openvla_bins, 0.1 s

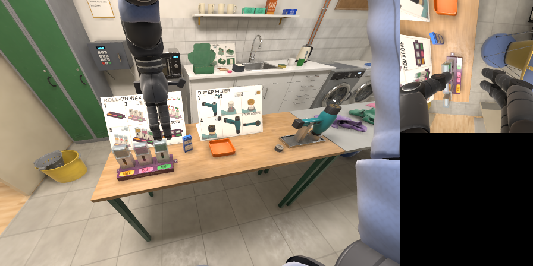R -124 -21 449, -1 77 63, 22 62 -75, 64, tips 0 -44 177, 15 42 178, -15 42 178. Base. Head -8 39. Camera 559, 0 -78 -63

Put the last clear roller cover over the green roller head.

done
